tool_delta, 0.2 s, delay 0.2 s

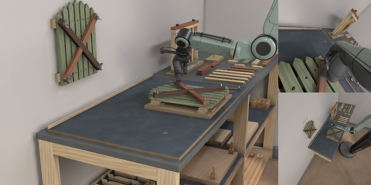R 179 504 1818, 0 100 0, 4 0 100, 6, tips 22 38 129, 24 74 130, 8 52 90, -14 49 80. Base. Camera 580, -1 29 96, 100 2 0

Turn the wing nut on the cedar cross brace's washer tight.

R500498499500500562494t502503499i499499500m500500500r501500500 B500500500
